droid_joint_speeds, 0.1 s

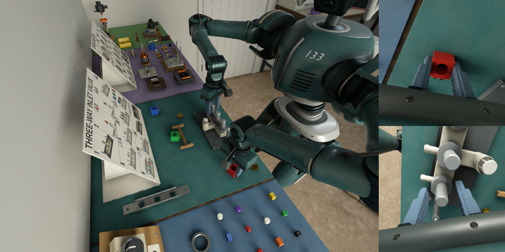R joints 91 44 -99 128 -94 83 149, 336 -137 67, 0 0 -100, 90 43 0, 45. L joints 99 40 -116 118 -93 69 -85, 380 145 23, 0 0 -100, 32 -95 0, 31. Torso joints 396. Base. Camera 636 442 617, -22 -67 -71, -94 34 -3

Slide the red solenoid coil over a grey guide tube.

[0.32, 0.10, 0.27, -0.33, 0.50, 0.28, -0.69, 0.59, 0.08, -0.26, 0.17, -0.13, 0.23, 0.13, -0.01, 0.77, 0.017, 0.000, 0.000, 0.00]
